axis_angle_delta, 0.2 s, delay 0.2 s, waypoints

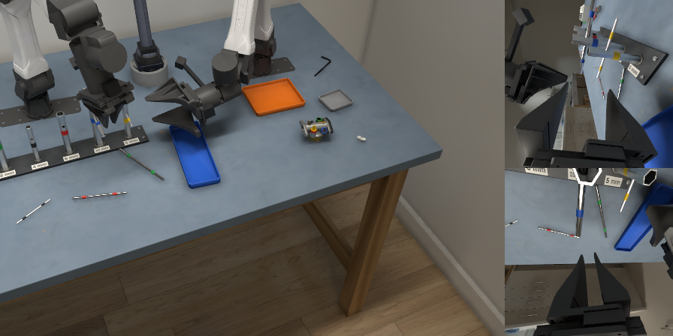R 330 -160 152, 27 18 -95, -40 91 6, 18. L 268 -49 111, 15 -97 -18, -3 18 -98, 64. Camera 1308 -243 977, -65 28 -71, 36 93 4

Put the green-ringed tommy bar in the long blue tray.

right position: 2.0 5.4 -6.1; rotation: -0.06 0.76 0.64 7.3
left position: 3.2 6.9 4.5; rotation: -0.22 0.11 0.97 4.5; gripper: 7.5
